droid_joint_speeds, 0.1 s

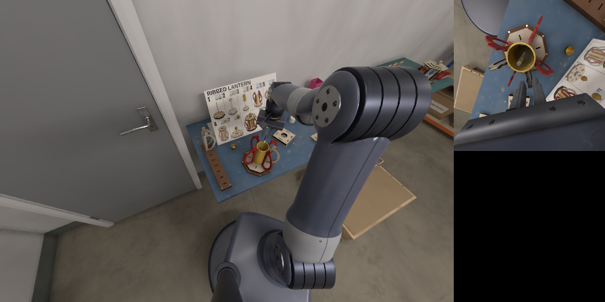R joints -21 34 83 0 63 -160, 497 165 173, 0 0 -100, 0 100 0, 16. Torso joints 503. Base. Camera 8 179 716, 52 19 -83, 35 -94 0

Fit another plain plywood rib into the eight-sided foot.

[-0.22, -0.28, -0.01, 0.11, 0.00, 0.55, 0.81, -0.002, 0.000, 0.000, 0.00]
